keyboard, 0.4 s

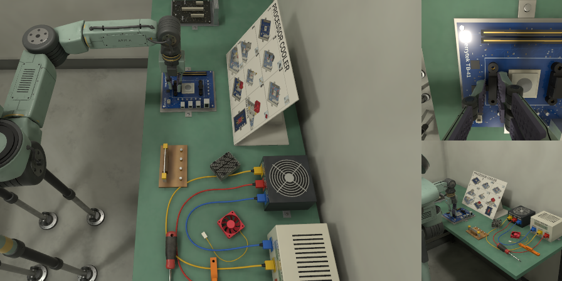R -102 903 731, 0 100 0, 100 0 4, 16. Camera 1745, 3 87 48, 100 -3 0

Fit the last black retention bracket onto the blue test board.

> z15
